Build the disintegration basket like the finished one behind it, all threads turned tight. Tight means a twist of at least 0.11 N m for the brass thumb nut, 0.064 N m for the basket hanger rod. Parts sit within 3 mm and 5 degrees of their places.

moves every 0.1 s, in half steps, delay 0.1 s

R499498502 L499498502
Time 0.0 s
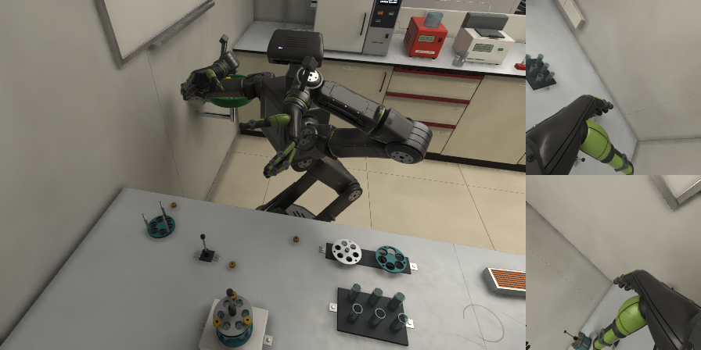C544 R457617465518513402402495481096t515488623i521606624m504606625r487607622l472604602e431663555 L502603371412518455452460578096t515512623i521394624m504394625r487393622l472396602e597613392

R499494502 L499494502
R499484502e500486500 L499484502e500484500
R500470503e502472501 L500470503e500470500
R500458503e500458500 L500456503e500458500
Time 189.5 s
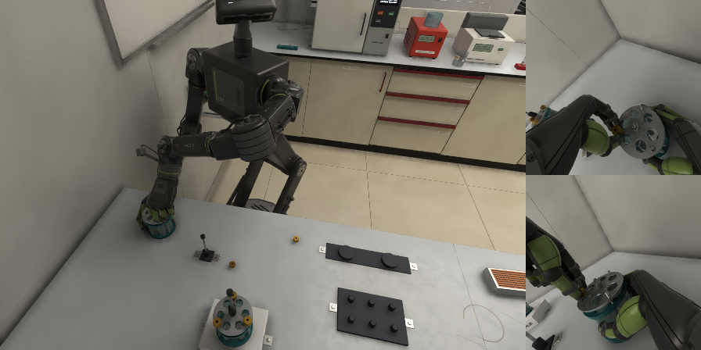C544 R419702395543537418415486449072t515510624i520603625m504590626r487592622l473593608e424697523 L429687390501600501546499589010t516467624i523442625m506442624r490460561l479461555e508607384

L499496502499600502500t500481493r500499497l500499498
L499496502499586502500e548488497
L499496502502570501500e524476503
L497496503502562501500r500499498l500499498e503466508
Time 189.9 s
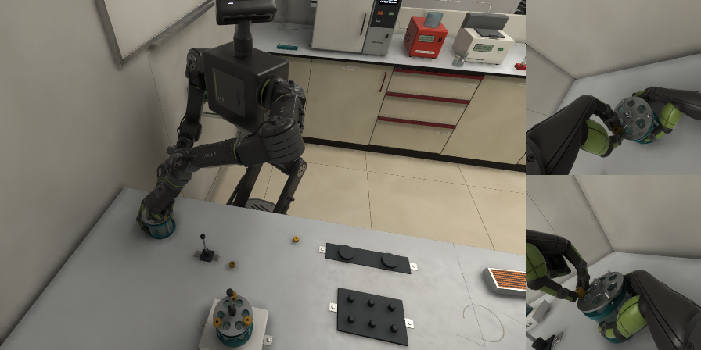C544 R419702395543537418415486449072t515510624i521603625m504590626r487592622l473593608e424697523 L429687390500600500592500538010t516467623i523442625m506442624r490459558l479460553e519604383

L497496503500556500500
L497496503499550502500e500500500
L497496503499544502500t499482493r499499499l500499499e516542488
L499496502499544502500e522564484
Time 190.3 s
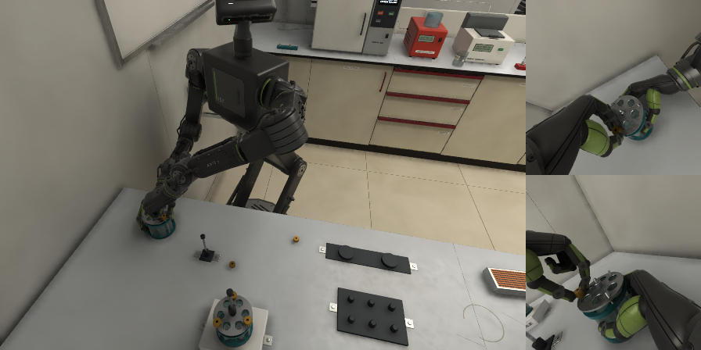C544 R419702395543537418415486449072t515510624i520603625m504590626r487592622l473593608e424697523 L429687390500600500600500499010t516467623i523442625m506442624r490459556l478459551e520604383

L499496502500546500500
L500496503500556500500
L500496503500566500500
L499496504500574500500
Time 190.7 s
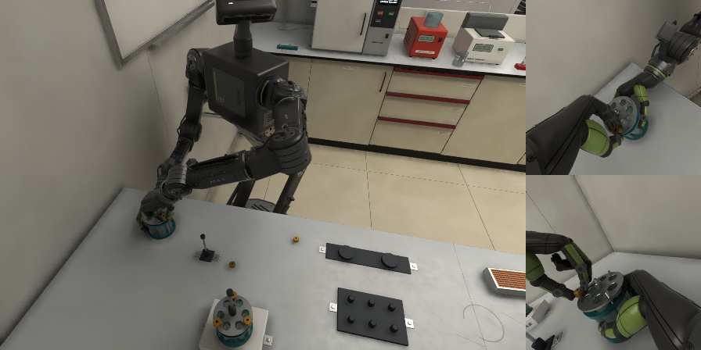C544 R419702395543537418415486449072t516510624i520603625m504590626r487592622l473593608e424697523 L429687390500600500592500461010t516467623i523442625m507442624r490458556l478458551e521617381

L499496504500588500500
L500496506500600500500e421532511
L500496506498606499500
L500496506498604499500
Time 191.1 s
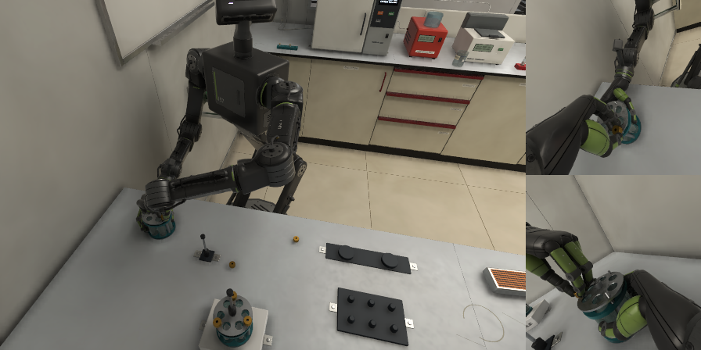C544 R419702395543537418415486449072t516510624i520603625m504590626r487592622l473593608e424698523 L429687390499600500548500412009t516466623i523442625m507442625r490458556l478458551e506624383

L502496507500594497500t498482494i499508498r500499500e402508534
Rt496525497 L502496507500580497500
L503496505498566499500
L503498505498556499500
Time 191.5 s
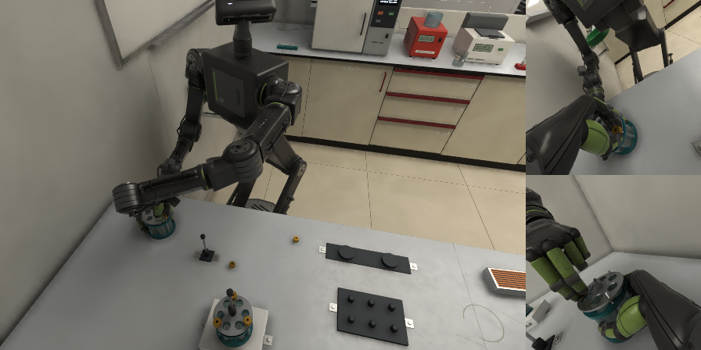C544 R419702395543537418415485449072t515510624i520603625m504590626r487592622l473593608e424698523 L429686390499600501485500401009t516466624i524442625m507442625r490457556l478458551e489626389

L503498505500550497500
L503498505500546497500e458496527
L503498505498546499500
L502498504498548499500
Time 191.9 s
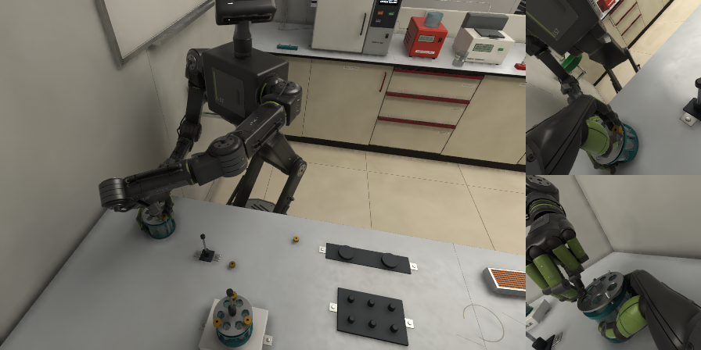C544 R420702395543537418415485449072t515510624i520603625m504590626r487593622l473593608e424697523 L429686390499600501451500413009t516466624i524442625m507442625r490457556l478458551e481625394

L503498503497548497500
L503498503497548497500
L503498503498548499500
L503498503498546499500
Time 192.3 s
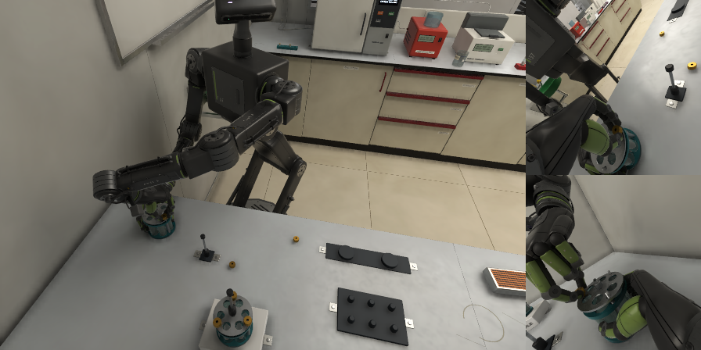C544 R420702395543537418415485449072t515510624i520603625m504590626r487593622l473593608e424697523 L429686390499600501423500436009t516466624i524442625m507442625r490457556l478458551e476625398

L503498503498546499500e487486512
Rt497526497 L503498503498542499500
L503498503500526500500
Lt496489496i499504498m499506497
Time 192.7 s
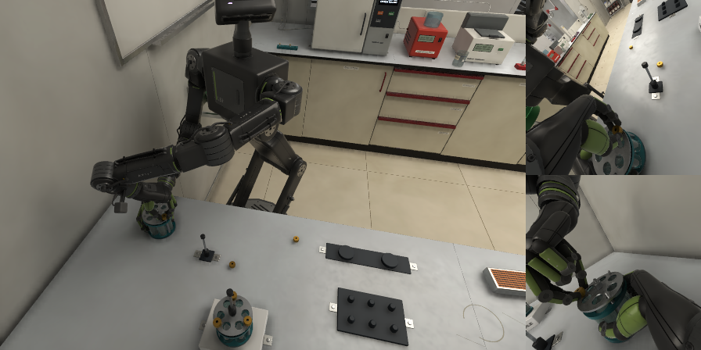C544 R420702395543537418415485449072t515510624i521603625m504590626r487593622l473593608e424698523 L429686390500600500407500463009t516466624i524442625m507442625r490457556l478458551e474622399

hold
Lt497486495i499505498m499507496
Lt498484494i499506498m500508496
L503496503t498489497i499504499m500506498
L502494501500494500500t500498500i500501500m500501500
L500492503500482500500t500502500i500498500m500498500
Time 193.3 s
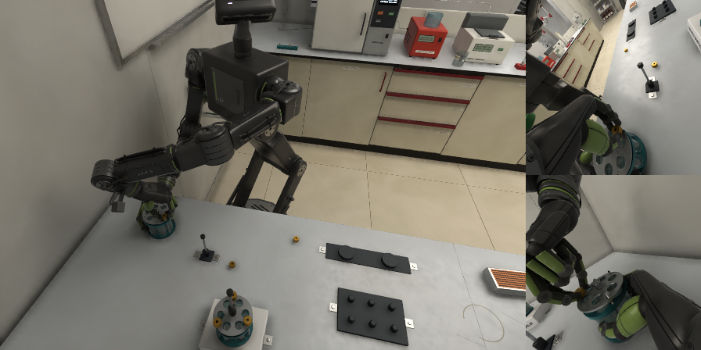C544 R420702395544537418416485449072t515510625i521603625m504590626r487593622l473593608e424698523 L429686390500600501407500464010t515467624i524442625m506442625r490457556l478458551e474622399

L500490503500464500500t500504500i500496500m500496500
L502490501500442500500t500505500i500495500m500495500
L502494501500416500500m500496500e526508480
L502496501500396500500t500502500i500497500m500496500r500501502l500501502
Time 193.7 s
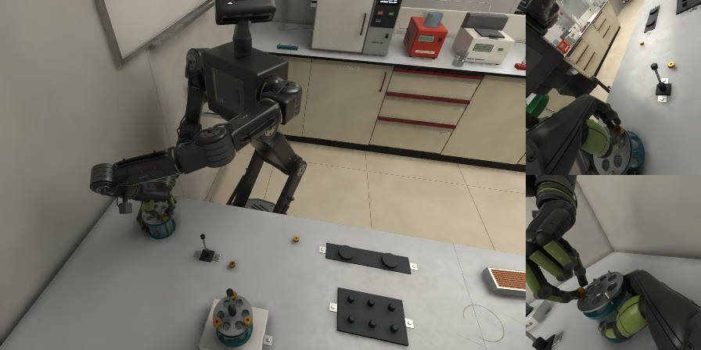C544 R420702395544537418415485449072t515510625i521603625m504590626r487593622l473593608e424698523 L429685390500600501425500434019t515471624i524437625m506438625r490457556l478458551e478624396

L502494501500390500500i499498500m500497500r500501504l500501503
L503494500500388500500i499498500r500503505l501502506e594502449
Rt498526497 L502496501502386501500t500501500r500501506l500501504
L502496501502384501500i500499500m501499500r500500504e613488458
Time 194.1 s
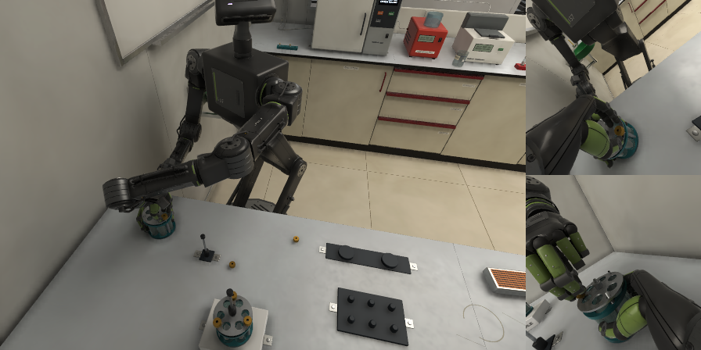C544 R420702395544537418416485449072t515510625i521603625m504590626r487593622l473593608e424697523 L429684390500600500498500400023t515472624i524434625m506434625r490459560l478460555e497625386

L502498501502386501500r500499503l500500502
L500496503500390503500r500500502
Re500502497 L500496503500402503500r500500502e579468489
L500496503499412502500l501500501
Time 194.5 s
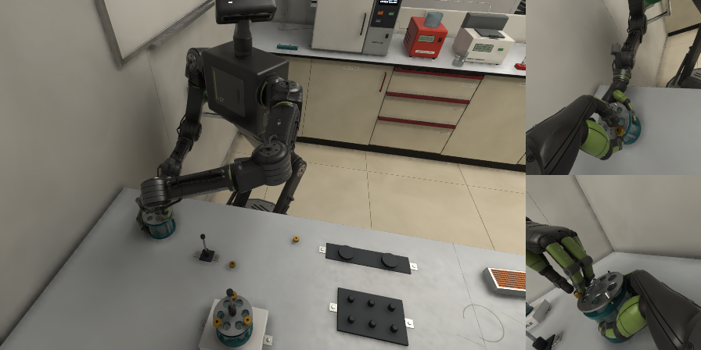C544 R420702395544537418416485449072t515510625i521603625m504590626r487593622l473593608e424697523 L429684390500600500573500432024t515473624i524434625m507433625r490459564l478460558e518619381

L500498503500424500500r500501501l501500501
L499498504502438501500e512448505
L499498504502450501500l500501501
L499496504500452500500
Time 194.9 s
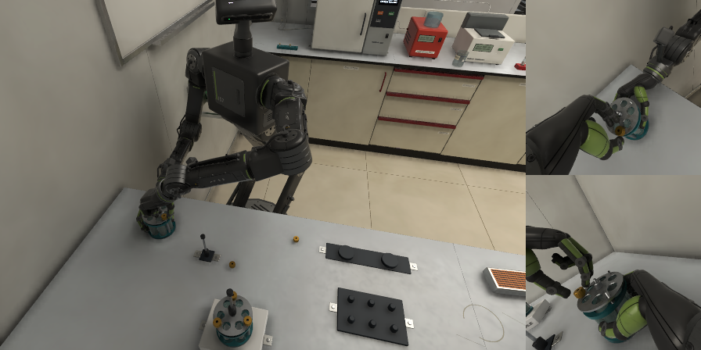C544 R420702395544537418416485449072t515510625i521603625m504590626r487593622l473593608e424697523 L429685390500600500598500479024t515473624i524434625m507433625r490460566l479460558e522608382

L502496504500452500500e489458509
L502498504500450500500e499494502
L500500503500446500500e502530494
L500498500500442500500e506550490
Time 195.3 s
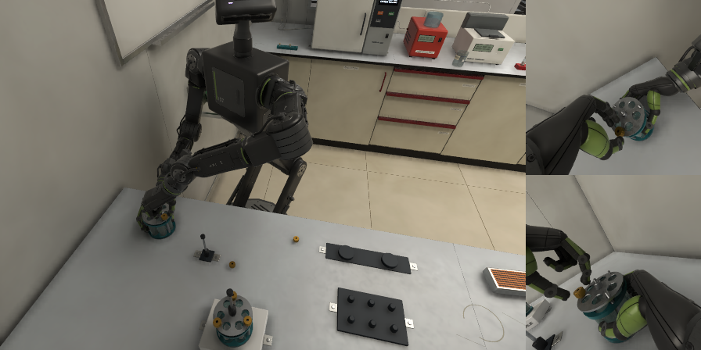C544 R420702395544537418416485449072t515510625i521603625m504590626r487593622l473593608e424697523 L429685391500600500599500515024t515473624i524434625m507433625r490460566l478461559e522606382

L500496500502440501500e497554492
L499498502502424501500
L500500503500404500500
L499496504500392500500
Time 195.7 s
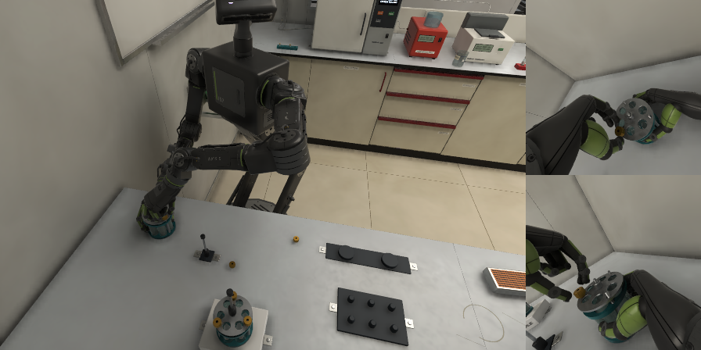C544 R420702395544537418416485449072t515510625i521603625m504590626r487593622l473593608e424697523 L429685390500600501577500563024t515473624i524434625m507433625r490460566l478461559e516614381

L499496504500388500500e402510518
L500500503501386498500e393500529
L502502504501386498500
L502502504500386497500e406512538
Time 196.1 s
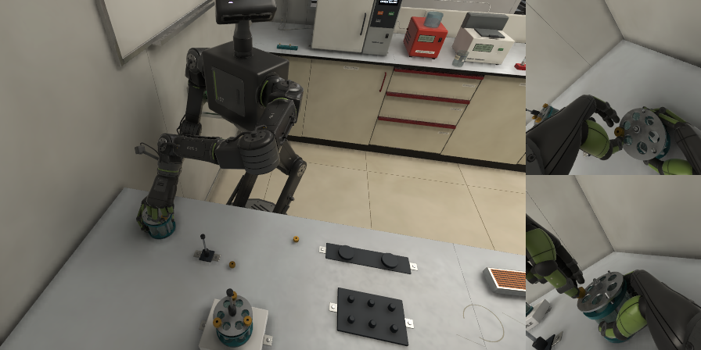C544 R420702395544537418416485449072t515510625i521603625m504590626r487593622l473593608e424697523 L429684390499600500504500600024t515473624i524434625m507433625r490460566l478461559e496616386

L503502505503388497500e412490543
L500502506501400498500e428470543
L500500503500418500500e446482535
L502500501500442500500
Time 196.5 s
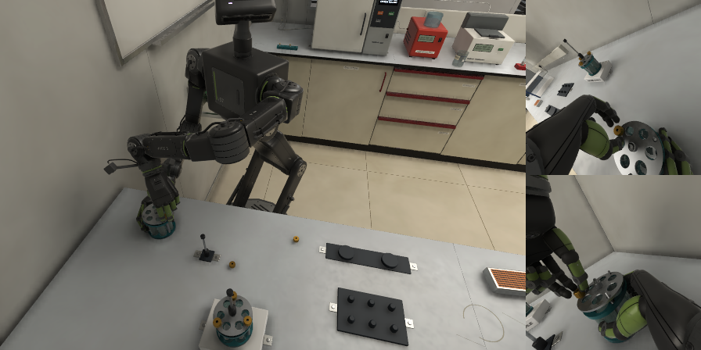C544 R420702395544537418416485449072t515510625i521603625m504590626r487593622l473593608e424697523 L429685390499600500432500573024t515473624i524434625m507433625r490460566l478461559e481613394

L502504501501464498500
L502504501500482500500
L502502501500494500500
Rt497526497
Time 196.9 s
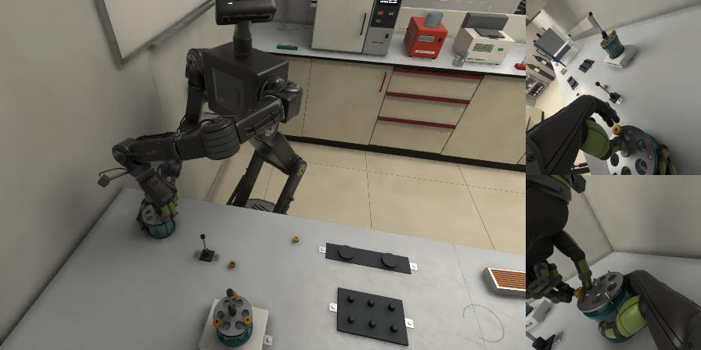C544 R420702395544537418415485449072t515510625i521603625m504590626r487593622l473593608e424698523 L429686390500600500416500555024t515473624i524434625m507433625r490460566l478461559e479615396

hold
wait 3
Lt500497500i500504500m500504500
Li500503500m500502500
L499498502t500494499i500503499m499503499r500500499
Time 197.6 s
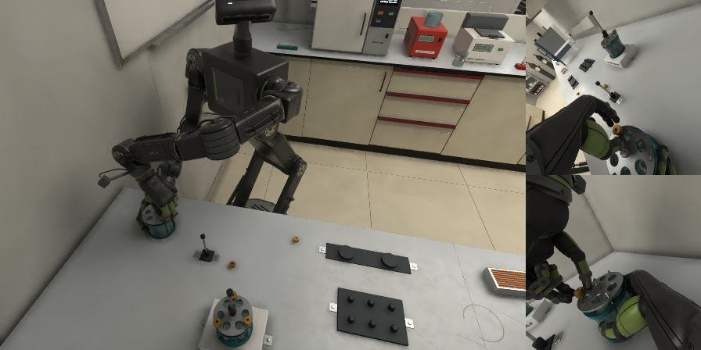C544 R420702395544537418415485449072t515510625i521603625m504590626r487593622l473593608e424698523 L429686390500600500416500555022t515472624i524435625m507435625r490460566l478461559e479615396

L499498502499498502500t500498500i500504500m500504500r500499500
Lt500498501
L502498501500500500500t500499501m500503501r500500501
Lt500497500i500500501m500499500
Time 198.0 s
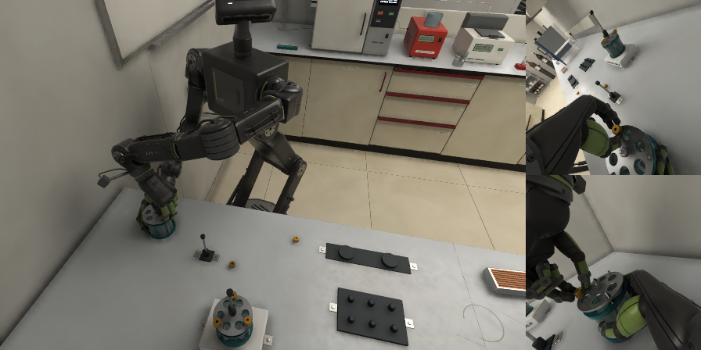C544 R420702395544537418415485449072t515510625i521603625m504590626r487593622l473593608e424698523 L429686390500600500416500554015t515469624i524439625m507439625r490459566l478461559e479616396

Lt500495500i500499500
Lt500492498i499504499m500504499r500500499
Lt501484495i498510497m499509497r500500497l501499498
Lt502478491i498513495m499513495
Lm499511495r500500497l501499497
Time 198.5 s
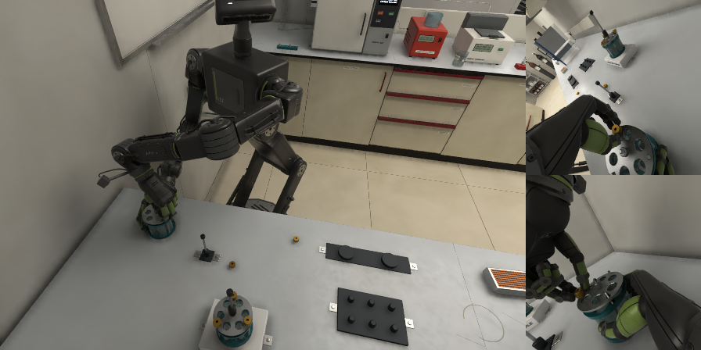C544 R420702395544537418416485449072t515510625i521603625m504590626r487593622l473593608e424698523 L429686390500600500416500554010t515465624i523440625m506440625r490460564l479460558e478616396

Lt502478491i498513495m500511495r500500497
L502498501500502500500r500500497l500500498
L502498501500506500500r500500497l500500498
L503498500500512500500
L503498500499520502500r500499497l500499498
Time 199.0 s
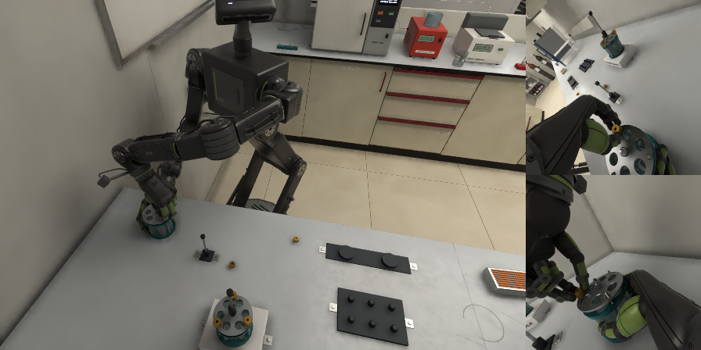C544 R420702395544537418415485449072t515510625i521603625m504590626r487593622l473593608e424698523 L429687391500600500418500557009t516465624i524441625m506441625r490460560l479460555e479615396

L502498501499528502500
L502498501500532500500i498512496r500499497l500499498
L502498501500530500500t499485494i498509497m500507497l500499498e510486495
L502498501500526500500r500499498
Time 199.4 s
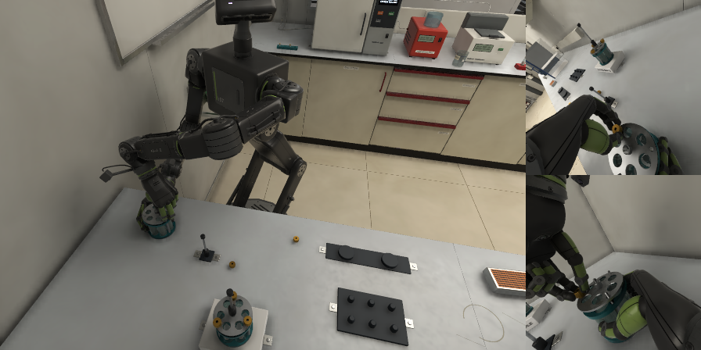C544 R420702395543537418415485449072t515510625i521603625m504590626r487593622l473593608e424698523 L429687391500600500431500573009t517465624i524440625m506441625r490459557l478459552e481613394

L500498500500522500500t499483494i498510497m500508497
L500498500500518500500t500480492i498512496m499509496r499498499
L500498500499518502500t500478492i498513496m499510496
Rt496526497 L502498501499520502500t500477491
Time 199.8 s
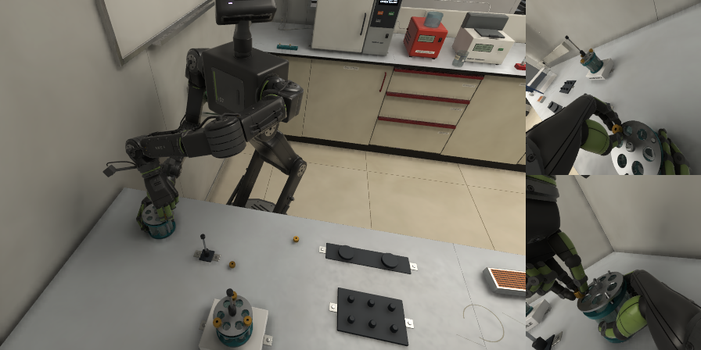C544 R419702395543537418415485449072t515510625i521603625m504590626r487593622l473593608e424698523 L429687390500600500444500583009t517465624i524441625m506442625r490458556l478458551e483612393

L502498501500518500500
L502498501500512500500t499477491
L502498501500508500500
L502498501500508500500
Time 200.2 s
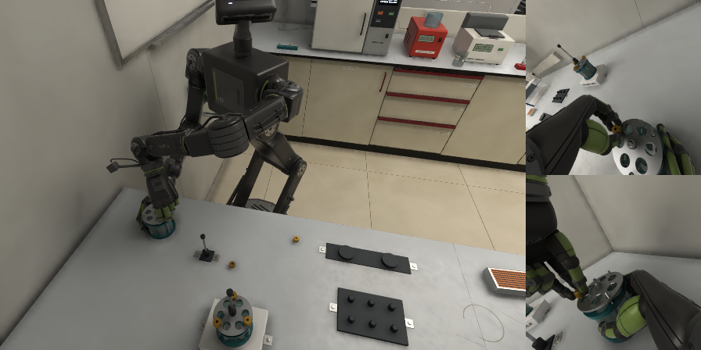C544 R419702395543537418415485449072t515510625i521603625m504590626r487593622l473593608e424698523 L429687390500600500453500588009t517465624i525441626m505442625r490457556l478458551e485611392

L502498501500508500500
L502498501500506500500
L502498501500506500500t499478491
Rm500491500 L502498501500506500500
